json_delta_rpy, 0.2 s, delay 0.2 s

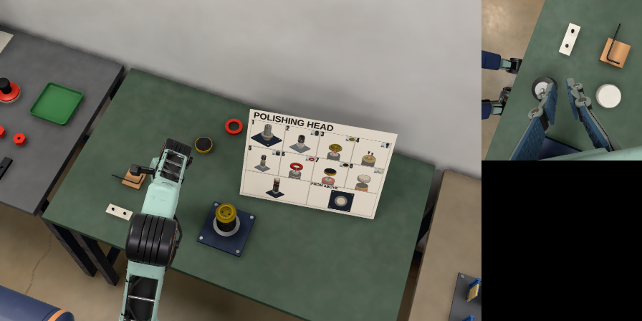R 459 93 125, -9 31 -95, 90 44 5, 20. Base. Camera -153 -289 1614, 47 10 -88, 20 -98 0

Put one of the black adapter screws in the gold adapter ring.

{"arm": {"position": {"x": -1.8, "y": 44.3, "z": -16.9}, "rotation": {"roll": -5.4, "pitch": -2.0, "yaw": 3.7}}}
